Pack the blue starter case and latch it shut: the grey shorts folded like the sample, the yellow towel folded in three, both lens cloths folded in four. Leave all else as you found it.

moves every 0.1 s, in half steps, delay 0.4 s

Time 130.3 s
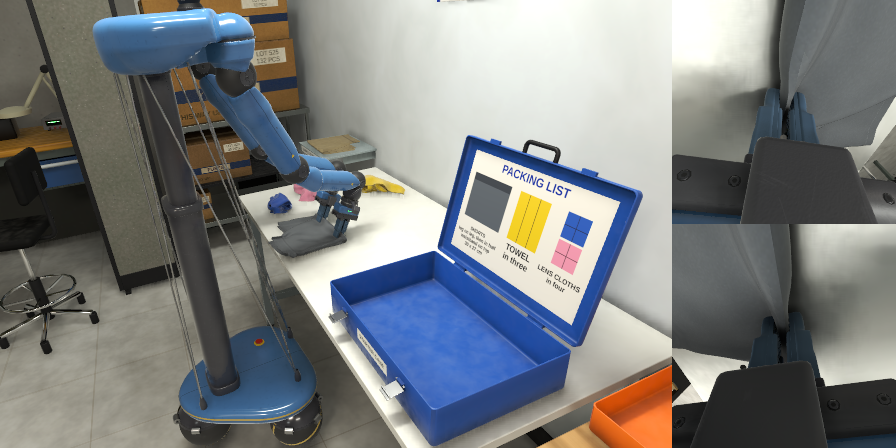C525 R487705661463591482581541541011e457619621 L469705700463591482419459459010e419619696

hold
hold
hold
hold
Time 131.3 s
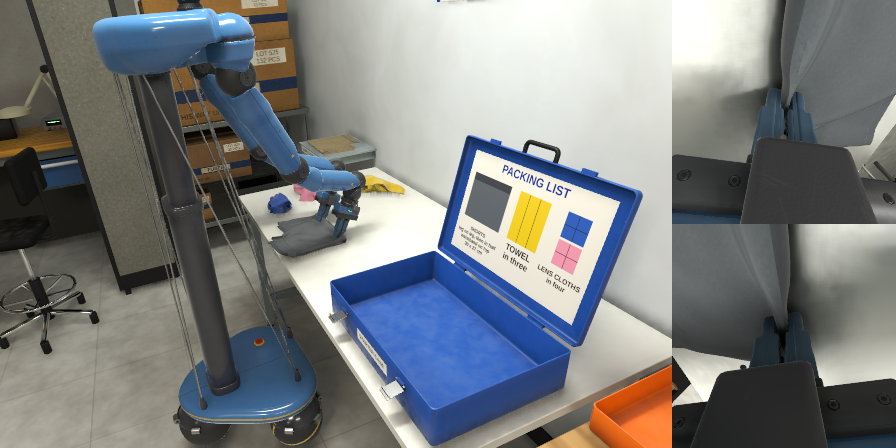C525 R487705661463591482581541541009e457619621 L469705699463591482419459459007e419619696

R494462495509502482504 L493462497508500484500
R491456496509500482500 L490456497508500484500
R491454496506500483500 L490456497508500484500
R493454497505500485500 L492456498510500485500
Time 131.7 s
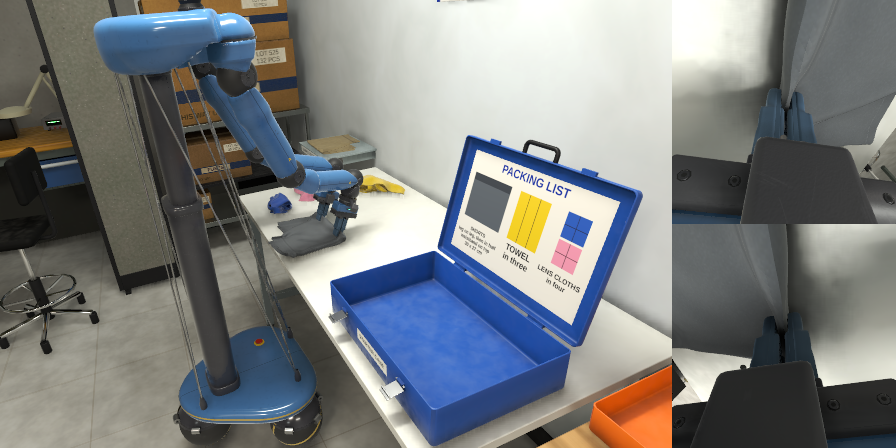C525 R487703661468593484583536542009e453621618 L468703700468593484416464458007e414622695

R495454496507500486500 L492456498509500486500
R495456496508500484500 L493456497507500486500
R493456497508500484500 L493456497507500486500
R491456496507500486500 L491456496507500486500
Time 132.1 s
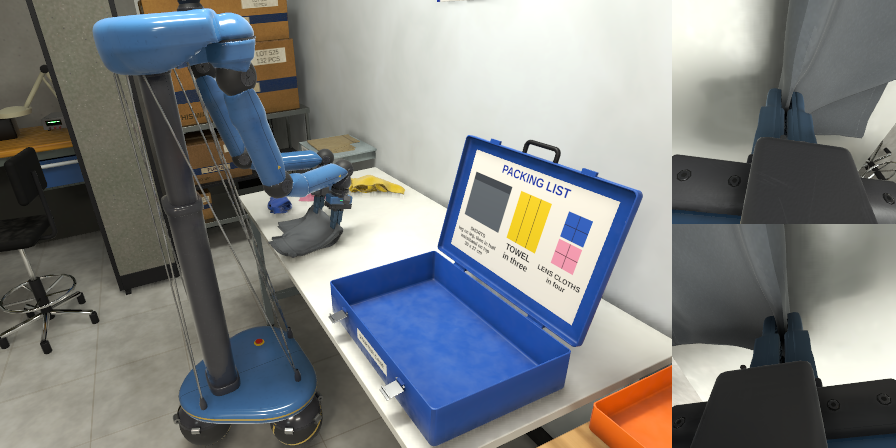C525 R485692660482598490588520544008e441626607 L466692699482598491412480456007e399627691

R492458494506500487500 L493460497507500486500
R493464497505500489500 L495466497506500487500
R496476498504500491500 L496476498505500494500
R500488500503500495500 L498486499504500497500
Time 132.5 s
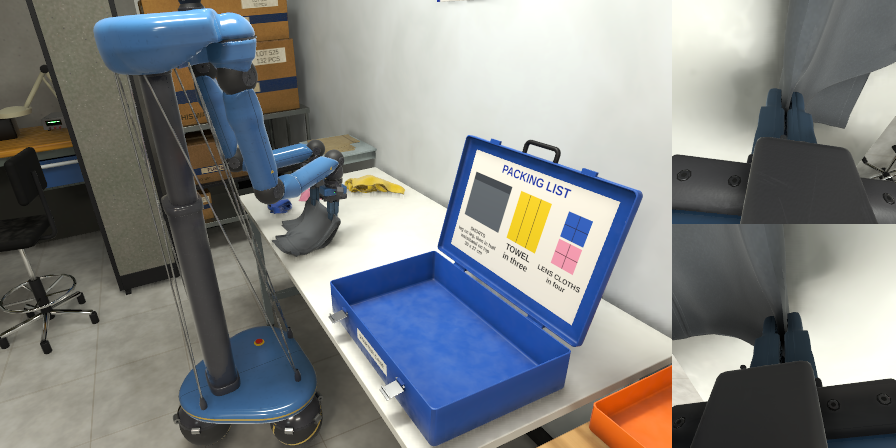C525 R483682659493600497589507545008e435628601 L465682698493600496411492455007e390628690

R502494501 L500494500
hold
hold
hold
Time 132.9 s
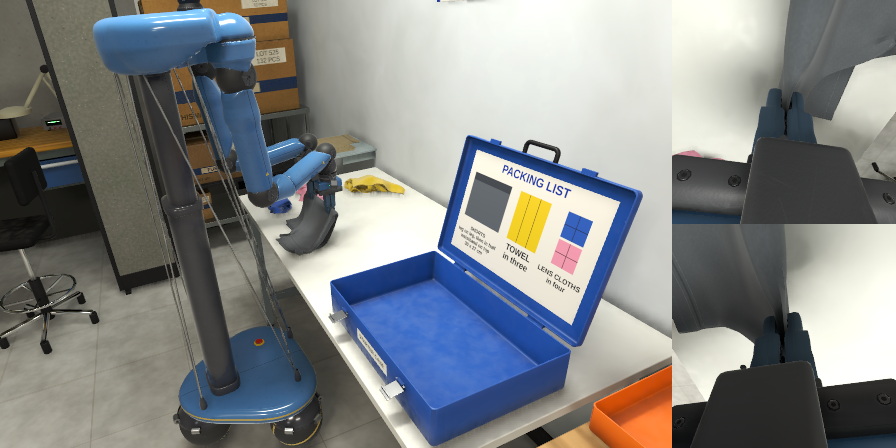C525 R482676659500600500589500545008e432628598 L464676697500600500411500455007e385629689

hold
hold
R497492496502500496500 L498494499502500496500
R495484496503500495500 L495484497503500495500
R494472495504500491500 L491472496504500491500
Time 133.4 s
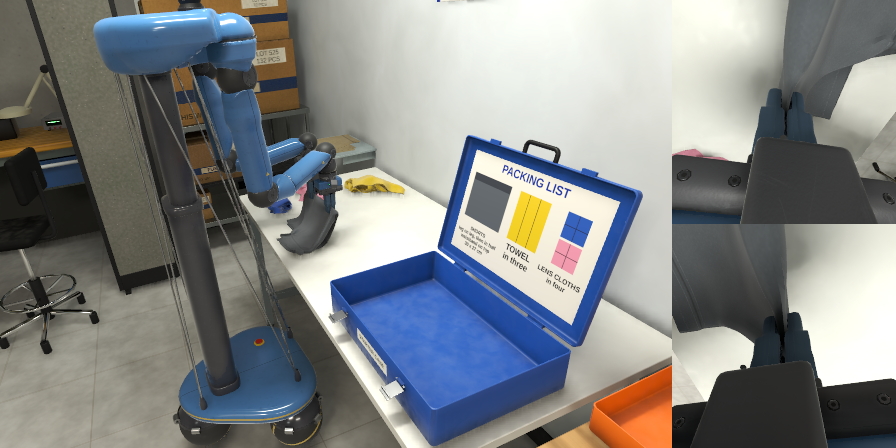C525 R482676659500600500589500545008e432628598 L464676697499600500411500455007e385629689

R490460493505500485500 L490460493507500486500
R490450493507500481500 L490450493509502482500
R491444491510500480500 L492444494510502480500
R495442493510500480500 L494442495510500480500
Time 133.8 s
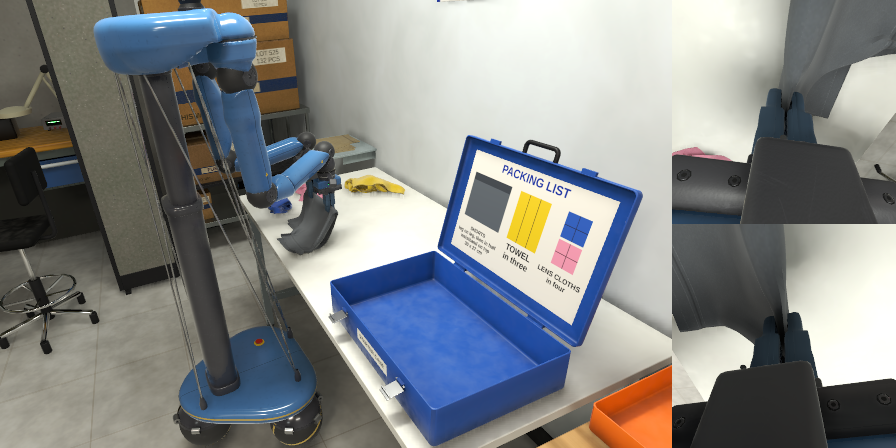C525 R482674659503600501589497545008e430629596 L463674697502600501411503455007e383629689

R497444496510500480500 L497444496510500480500
R501444498510500480500 L500444500510500478500
R504442500510502478500 L502444501510500478500
R505444503510502478500 L505444503510500480500
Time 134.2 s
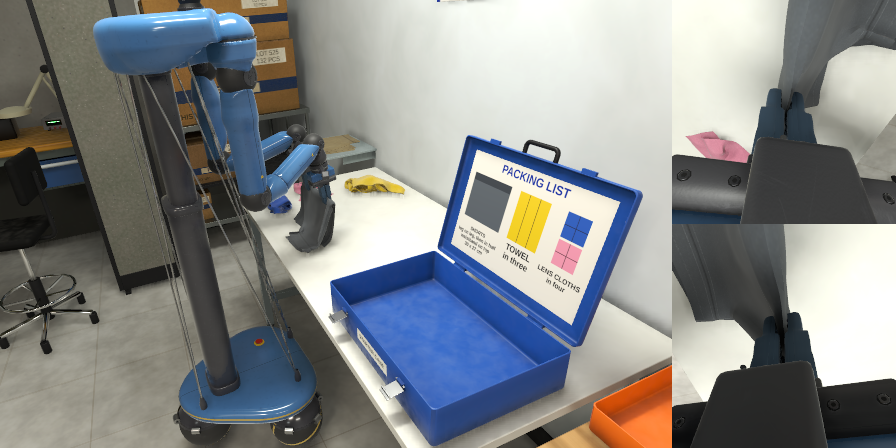C525 R480662657517598508588481544008e425629589 L461662695516598508412518456007e375629688

R507444503510500480500 L507444503510500480500
R512444503510500480500 L511442505510500480500
R515442505510500478500 L516444508510500478500
R518444509509500478500 L520444510512500479500
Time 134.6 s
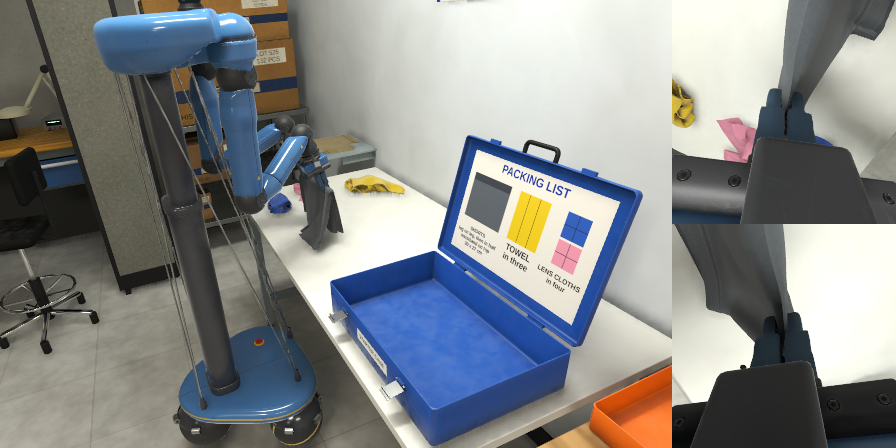C525 R480651657530594515585467542008e424628586 L461651695530594514416533458007e371628689

R522444510508500479500 L522444510511500481500
R525444512510500478500 L525444512510500480500
R529444514510500478500 L527444513510500478500
R532444516510500478500 L531444515510500478500
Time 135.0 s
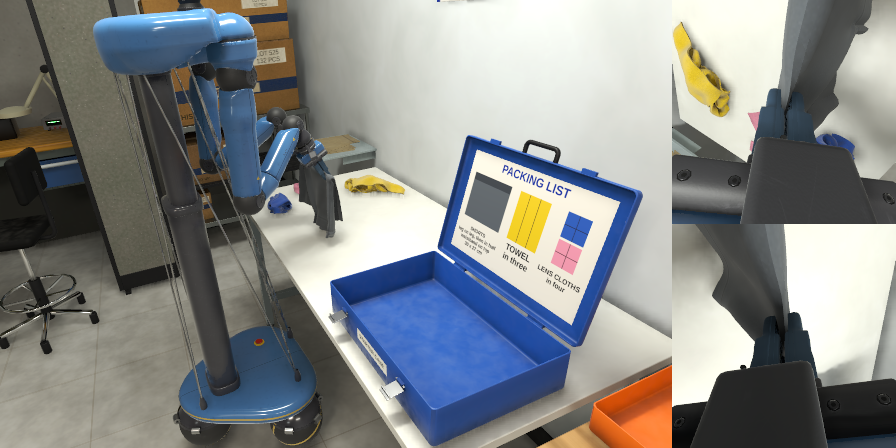C525 R483637658546586523577449538008e424628585 L464637696546586522423551462006e370628689

R534444516510500478500 L532444516510500478500
R531448515510500480500 L532448517510500480500
R529456514508500484500 L528456516508500484500
R522470510505500489500 L521470512506498487500
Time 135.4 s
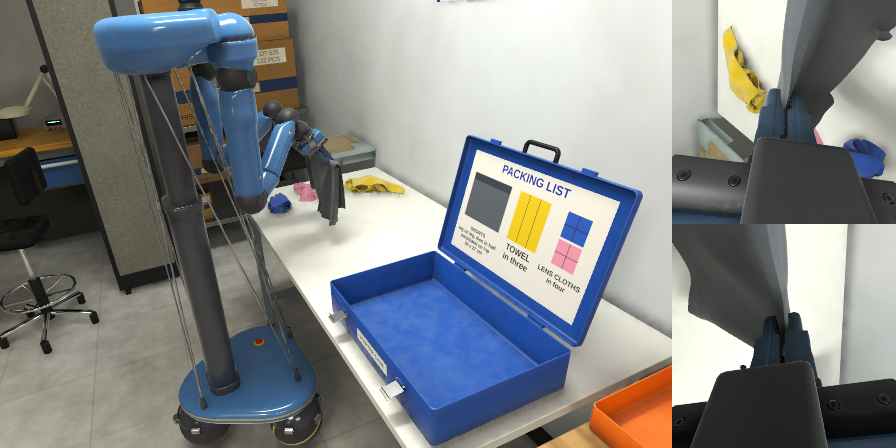C525 R488627661557578528569437535008e425629587 L469626699557578528430563466006e372628689

R513480506503500493500 L514482507503500493500
R505490503 L505492503502500496500
L500496500
R498498499501500498500 L498498499
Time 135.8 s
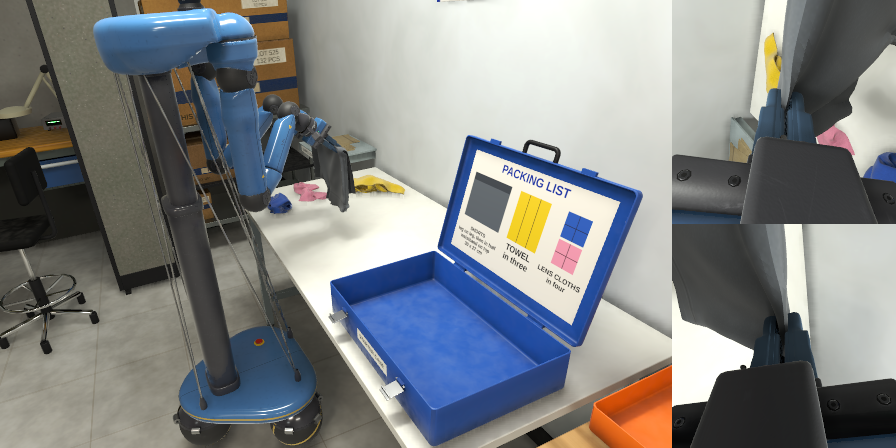C525 R495615664567566533559425530008e427629592 L477615703568566533441575471006e378629689

hold
hold
R500500500
hold
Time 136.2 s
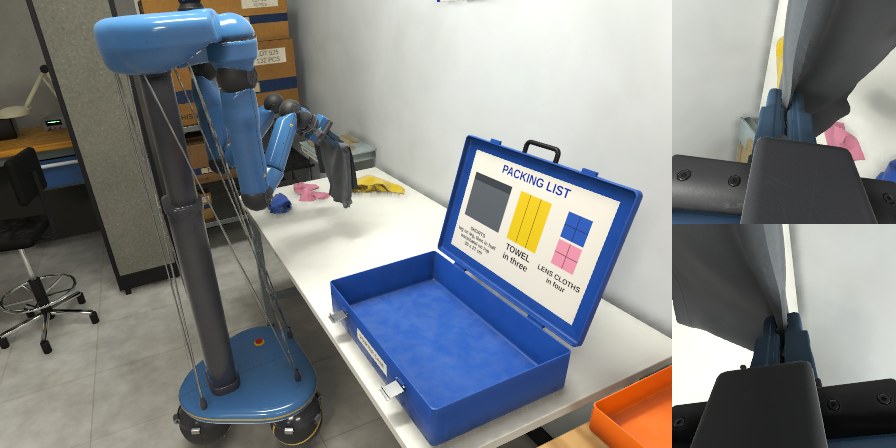C525 R497613665569564534558423529008e428629593 L478613703569564534443577471006e378629688

hold
hold
hold
hold
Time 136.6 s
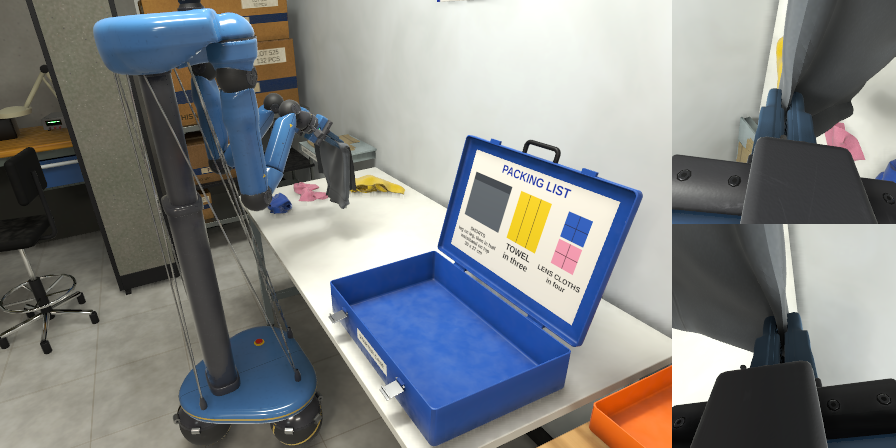C525 R496613665569564534557423529008e428629593 L478613703569564534443577471006e378629688

hold
hold
hold
hold
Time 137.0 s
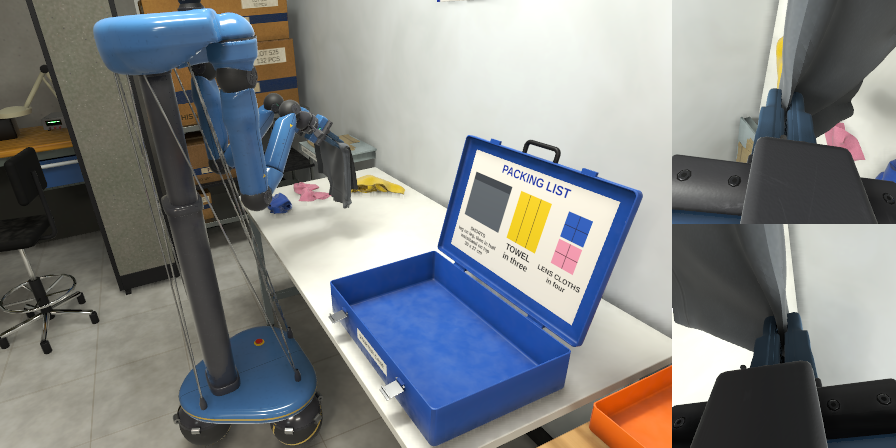C525 R496613665569564534557423529008e428629593 L478613703569564534443577471006e378629688

hold
hold
hold
hold
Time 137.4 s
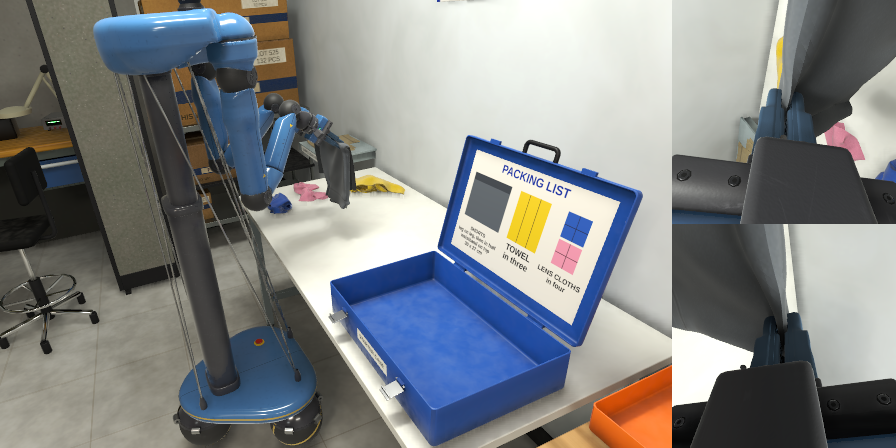C525 R496613665569564534557423529008e428629593 L478613703569564534443577471006e378629688

hold
hold
hold
hold
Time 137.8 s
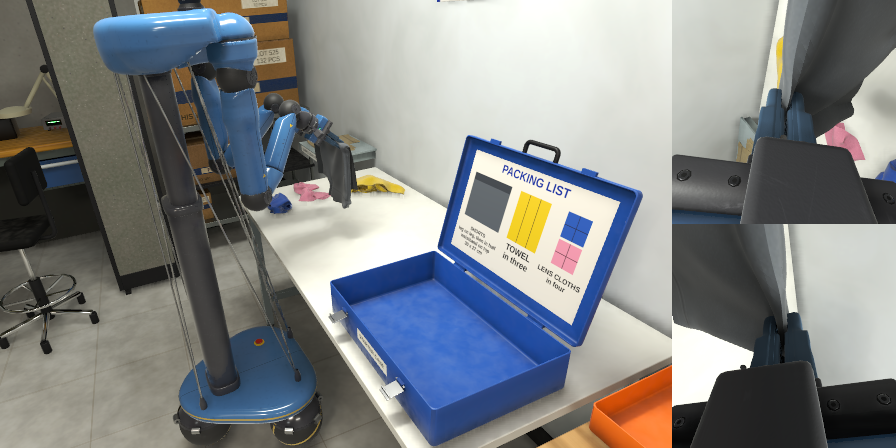C525 R496613665569564534557423529008e428629593 L478613703569564534443577471006e378629688

hold
hold
hold
hold
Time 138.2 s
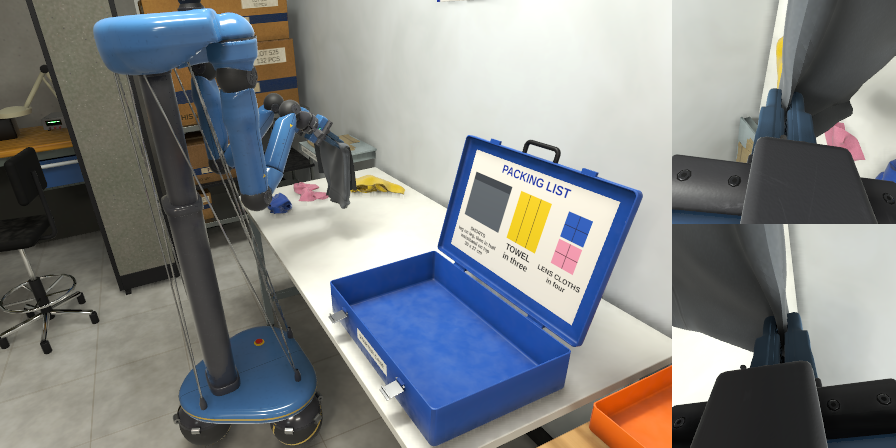C525 R496613665569564534557423529008e428629593 L478613703569564534443577471006e378629688

hold
B500499500
B499497500
B499493500
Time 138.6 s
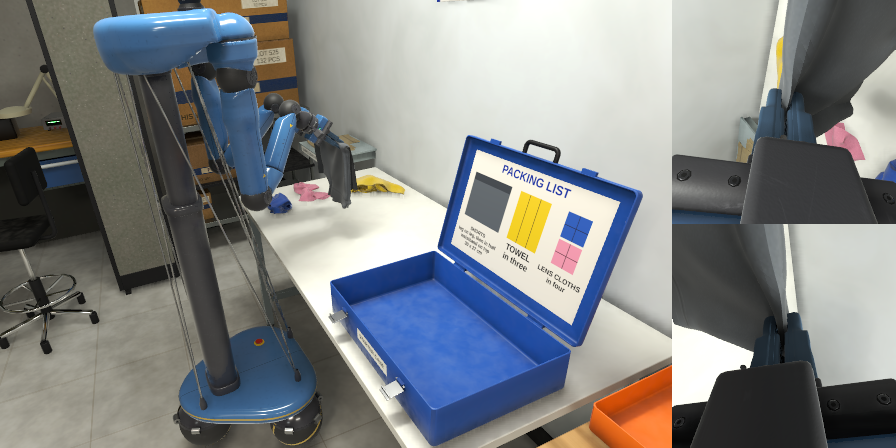C525 R496613665569564534557423529008e428629593 L478613703569564534443577471006e378629688

B498488499
B498483499
B497480499
B497476499
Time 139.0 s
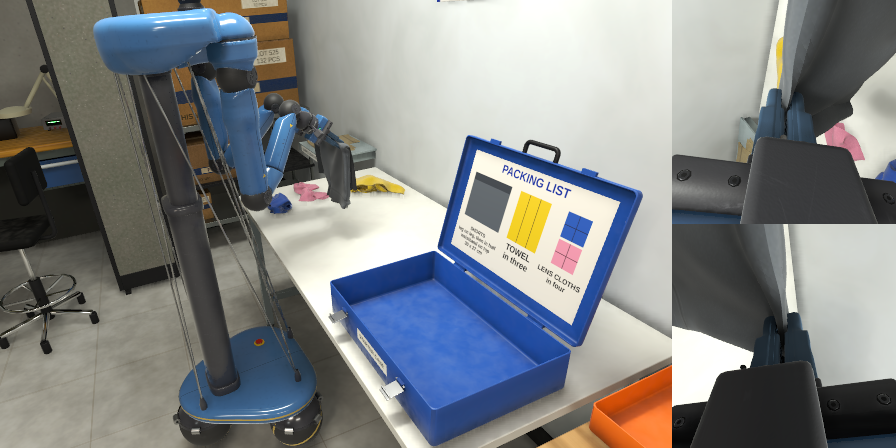C525 R497613665569564534557423529008e428629591 L478613703569564534443577471006e379629687

B496472499
B495469499
B495466498
B495462498
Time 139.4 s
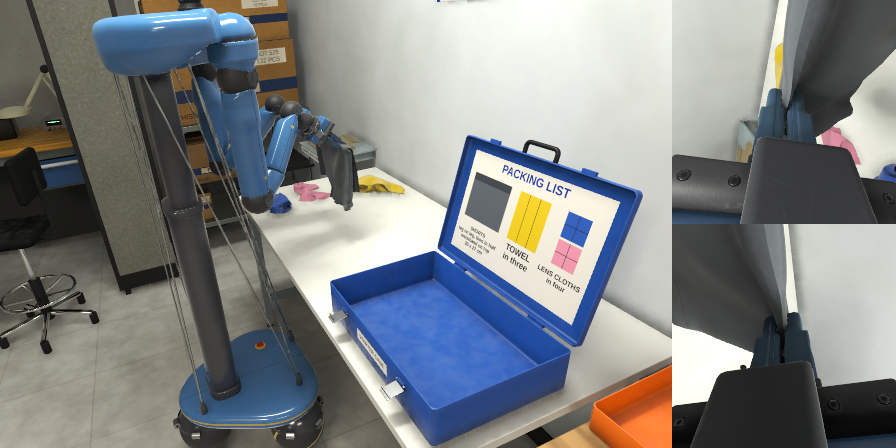C525 R499613657569564534557423529008e431629583 L481613695569564533442577471006e382629679

B494459498
B493456498
B493454498
B493451498
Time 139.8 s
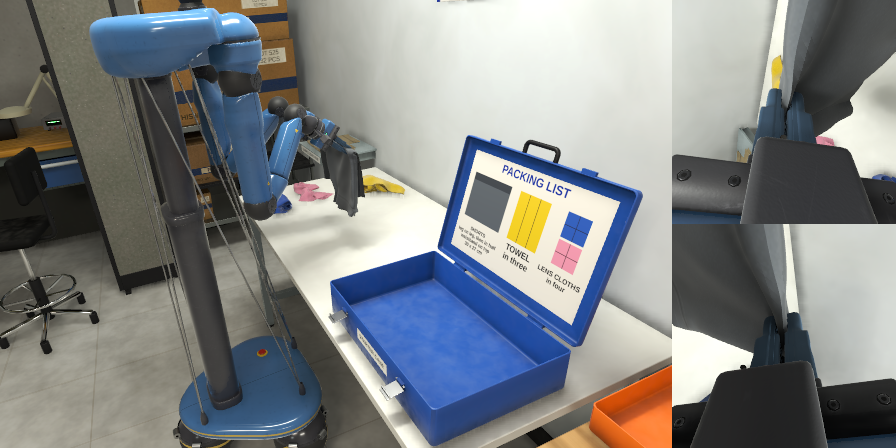C525 R504613642569564533557423528008e435629568 L486613681569564533442577472006e387629664

B493450497
B493448497
B492447497
B492445498
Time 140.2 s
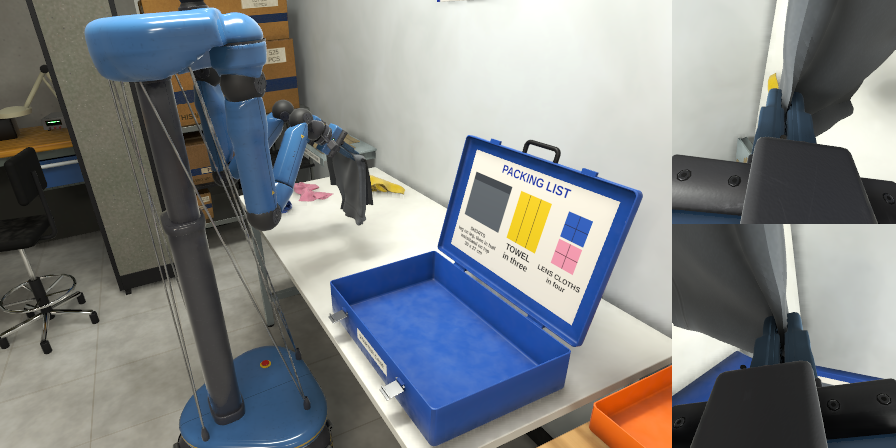C525 R510613622569564533558423528008e441629548 L492613661569564533442577472006e393629644

B492445498
B492444497
B492444497
B492444497
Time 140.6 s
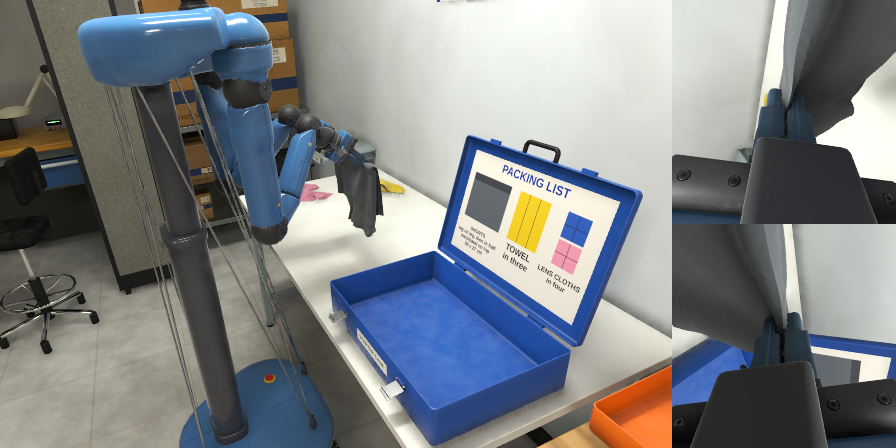C525 R518613599570564532558423528008e448629525 L500613637570564532442577473006e401629622

B492445497
B492446497
B492447498
B492448498
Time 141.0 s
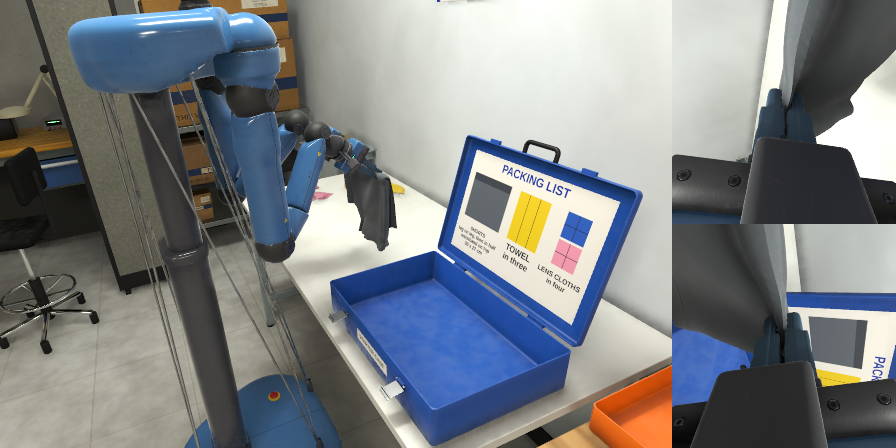C525 R525613573570564532558423527008e455629500 L508613612570564532442577473006e409629597

B493450498
B493452497
B493454497
B494456498
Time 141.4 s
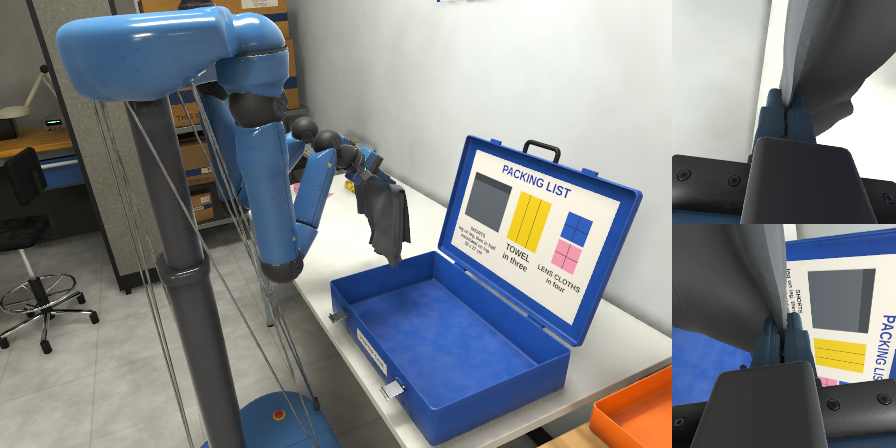C525 R532613549570564531558423527008e461629477 L515613588570564531441577474006e416629574

B495460499
B495463498
B495466498
B495469499
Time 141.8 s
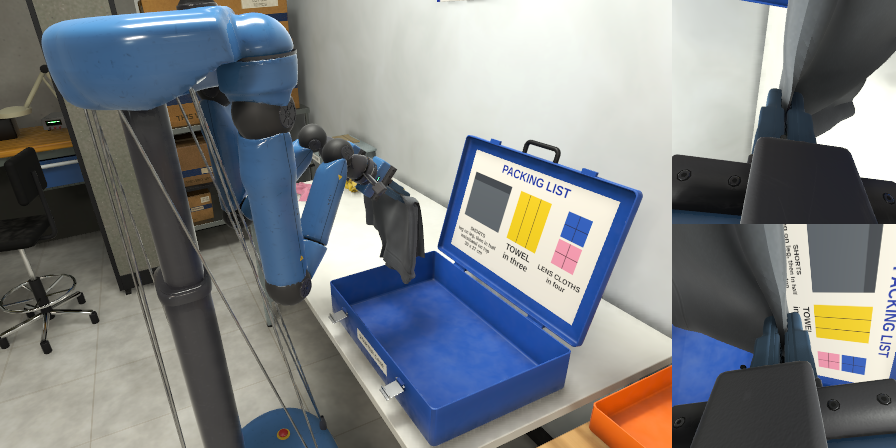C525 R538613528570564531558423526008e466629456 L522613567570564531441577474006e422629554

B496473499
B497476499
B497481499
B497485499
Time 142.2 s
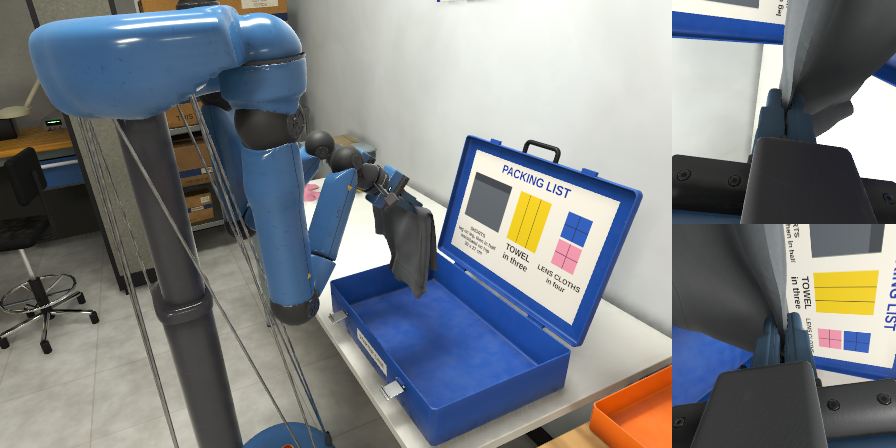C525 R543613511570564531559423526008e470629441 L526613551570564530441577474006e426629540

B498489499
B499493500
hold
hold
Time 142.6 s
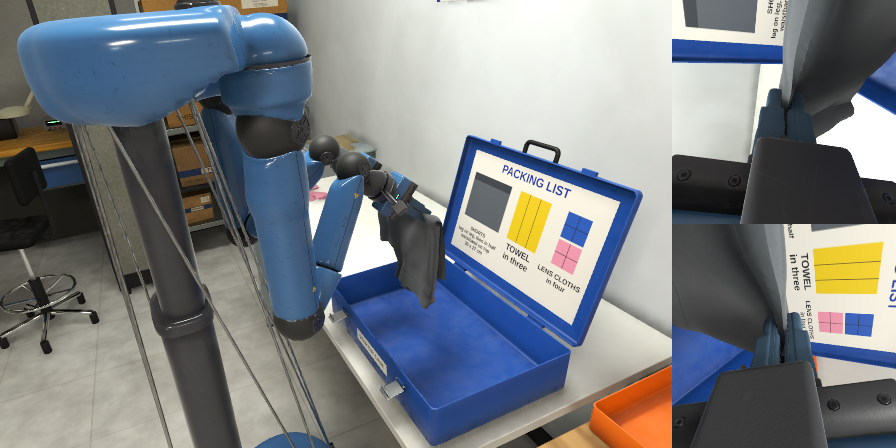C525 R545613502571564530559423526008e472629434 L529613541571564530441577475006e428629532

hold
hold
hold
hold
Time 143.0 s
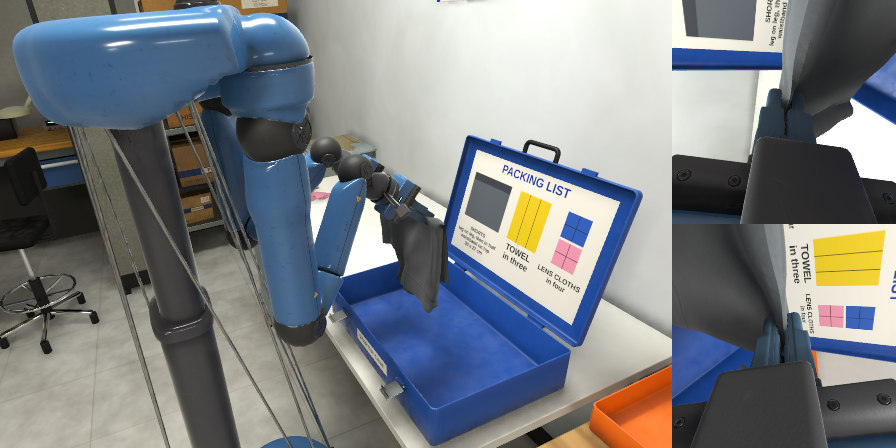C525 R546613499571564530559423526008e473629430 L530613538571564530441577475006e429629529

hold
hold
hold
hold
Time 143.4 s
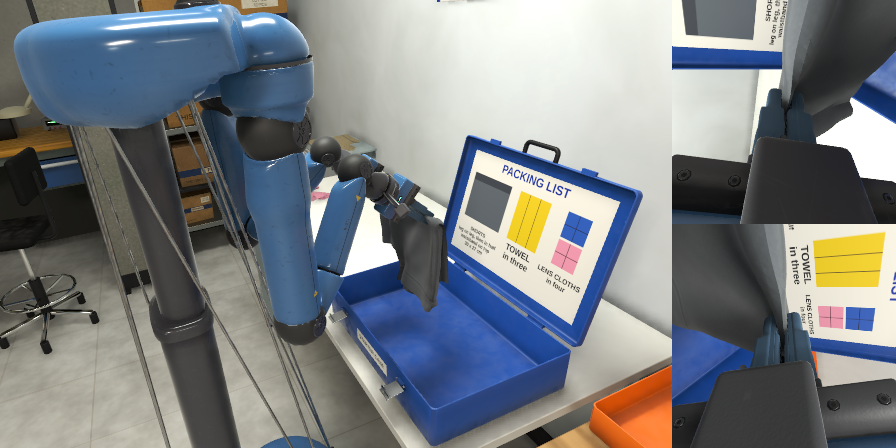C525 R546613499571564530559423526008e473629431 L530613539571564530441577474006e429629529

hold
hold
hold
hold
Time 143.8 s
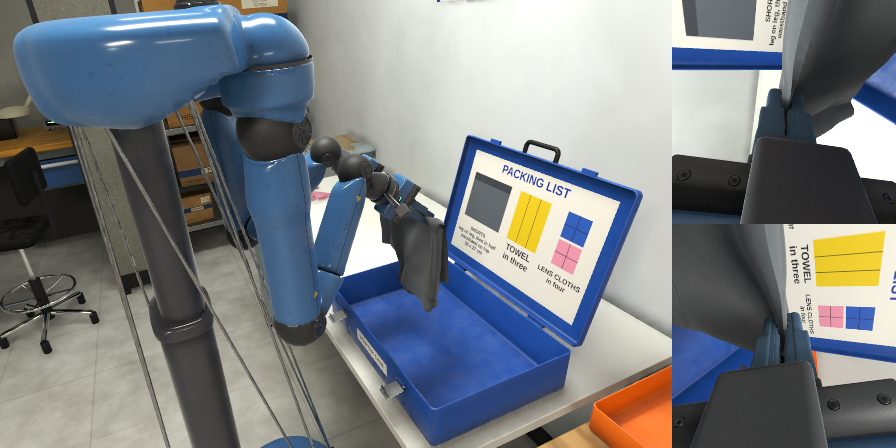C525 R546613499571564530559423526008e473629431 L530613538571564530441577474006e429629529

hold
hold
hold
hold
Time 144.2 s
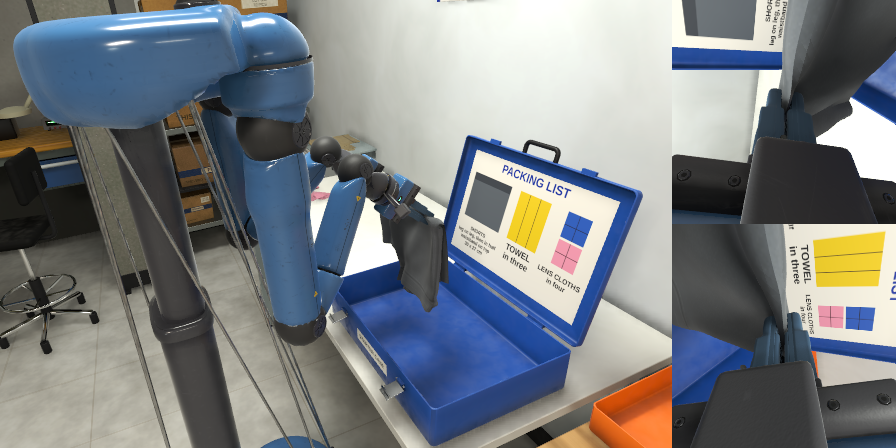C525 R546613499571564530559423526008e473629431 L530613538571564530441577474006e429629529

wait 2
R497502497500500500500 L497502497500500500500
R492504494499500502500 L492506494499500502500
R486510488498500504500 L487510490498500504500
R481516483498500504500 L481516483498500504500
R478520480498502506500 L476522479498500506500
R474524478497502507500 L474524480499500508500
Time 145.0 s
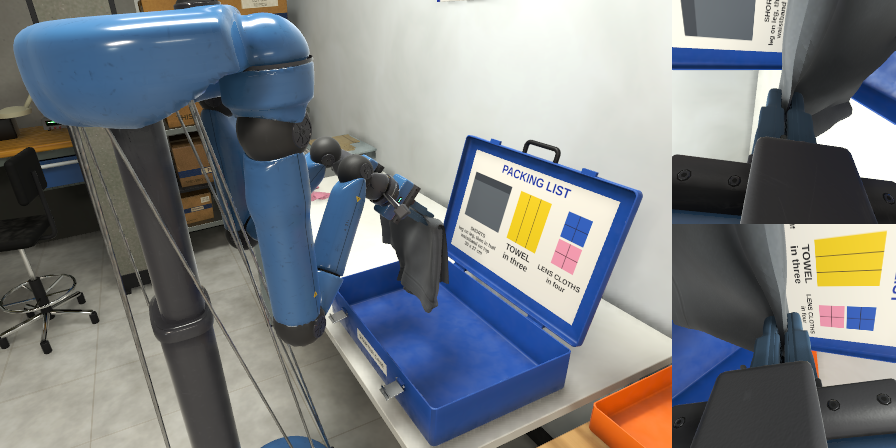C525 R545614499570565530559424526008e472629430 L529614538570565530440576474006e428629529

R472526478497500507500 L474526480497502507500
R474528480497500507500 L475528481497502507500
R475528483497502507500 L474528485497500507500
R474528485496502509500 L474528485497500507500
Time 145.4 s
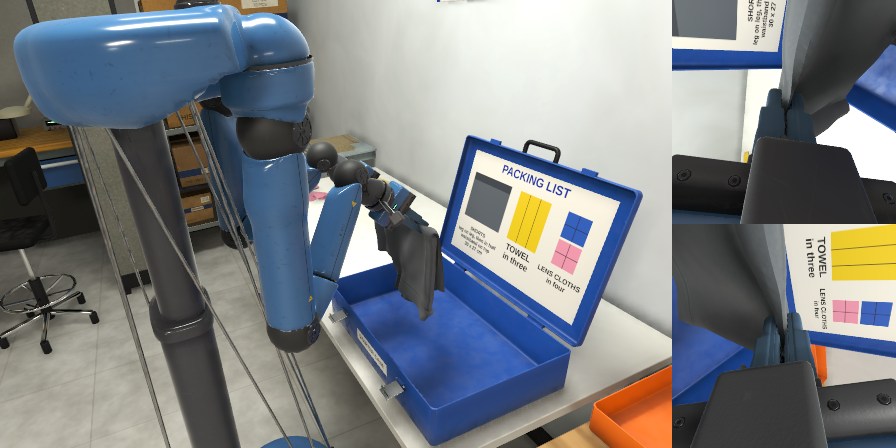C525 R540618495567568528563427527008e469629424 L524619534567569529437573473006e424629530

R471528486496500509500 L473528487497500507500
R471530486497500507500 L470530488497500507500
R471530486497500507500 L469532487497500507500
R467532486497500507500 L469532487497500507500
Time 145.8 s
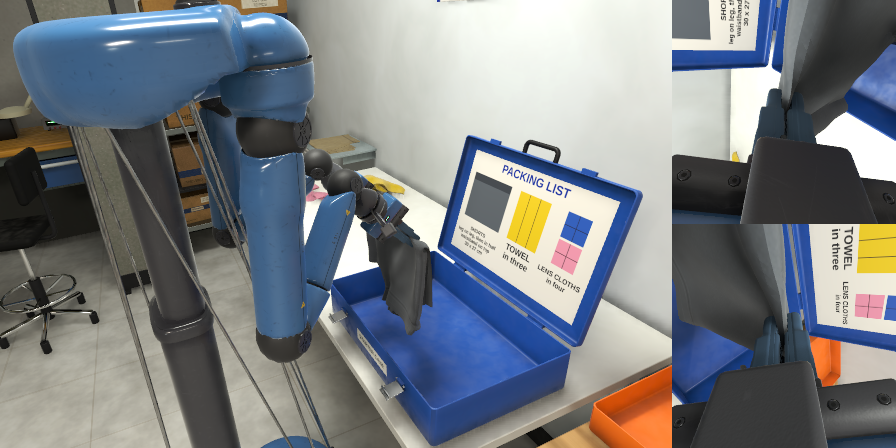C525 R535624491564572526567431528008e466628419 L519624530564572527433569472006e420628532

R469532487497500507500 L469532487499500508500
R472534488497500507500 L470532490499500508500
R476534490499500508500 L475532492497500507500
R482532492499500508500 L483534493497500507500
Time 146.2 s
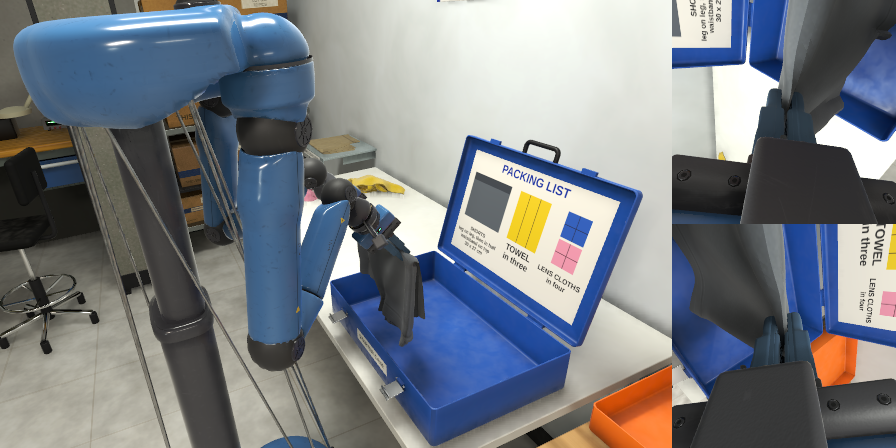C525 R529631488559577524571436530008e464627413 L513631527559577525430564470006e414627534

R491532496497500507500 L493532497497502507500
R502532501497500507500 L502532501496502509500
R514530504496500509500 L513532505496500509500
R523528507496500509500 L522530509497500507500
